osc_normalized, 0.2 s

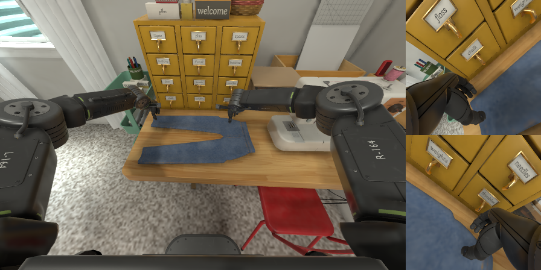R 674 -141 788, 0 0 -100, 98 -17 0, 38, tips 12 14 105, 17 64 105, 3 65 106, -10 65 102, -23 67 92. L 696 253 787, 0 0 -100, -100 0 0, 38, tips 13 -14 105, 17 -65 106, 4 -64 105, -10 -65 102, -23 -67 92. Base. Camera 133 1 1267, 66 0 -75, 0 -100 0

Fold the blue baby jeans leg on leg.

[0.008, 0.000, -0.030, 0.000, 0.000, 0.000, 0.07, 0.000, 0.000, 0.000, 0.000, 0.000, 0.000, 0.000, 0.000, 0.000, 0.000, 0.000, 0.000, 0.000, 0.000, 0.000, 0.001, -0.002, -0.034, 0.000, 0.000, 0.000, 0.07, 0.000, 0.000, 0.000, 0.000, 0.000, 0.000, 0.000, 0.000, 0.000, 0.000, 0.000, 0.000, 0.000, 0.000, 0.000, 0.000, 0.000, 0.000]
